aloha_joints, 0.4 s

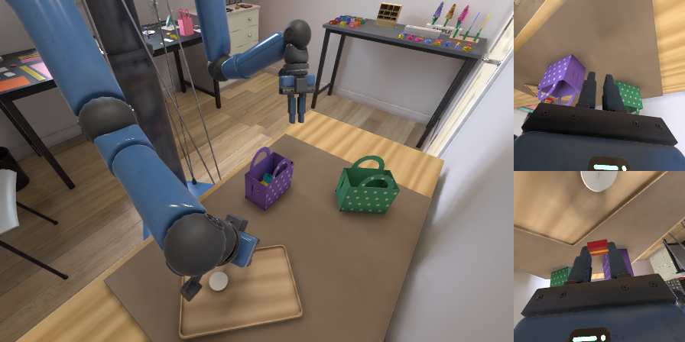R joints 10 32 62 31 -107 -108, 581 -193 89, -15 53 -83, -97 -23 2, 31. L joints 5 -1 125 18 -107 -38, 460 186 160, 31 -27 -91, 65 76 0, 16. Torso joints 715. Base. Camera 768 -385 552, -45 56 -69, 77 64 2
[0.094, -0.020, 2.190, 0.312, -1.860, -0.671, 0.17, 0.178, 0.559, 1.079, 0.547, -1.870, -1.876, 0.33, 0.715, 0.000, 0.000, 0.000]

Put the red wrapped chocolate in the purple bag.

[0.096, -0.021, 2.191, 0.312, -1.859, -0.672, 0.17, 0.063, 0.305, 1.636, 0.537, -1.809, -1.117, 0.31, 0.715, 0.000, 0.000, 0.000]
